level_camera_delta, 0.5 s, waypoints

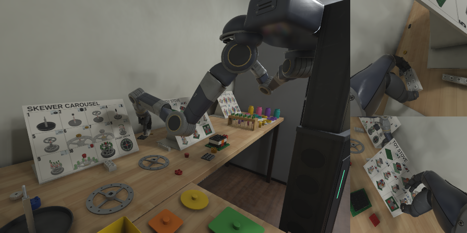R 264 19 1038, 0 100 0, -98 0 18, 38, tips 15 20 125, 24 73 126, 6 73 126, -10 40 66, -22 39 59. L -157 287 919, 0 100 -1, -9 -1 -100, 58, tips 15 -10 124, 23 -82 125, 6 -82 125, -9 -41 58, -21 -40 52. Base. Camera 373, 1 21 98, 100 -2 0

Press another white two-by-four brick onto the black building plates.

R500500500500500500501t500500500i500500500r500501499l501500499 L531394451500487499485t502466493i499517498m500518496r499497498l500498498 B500500500
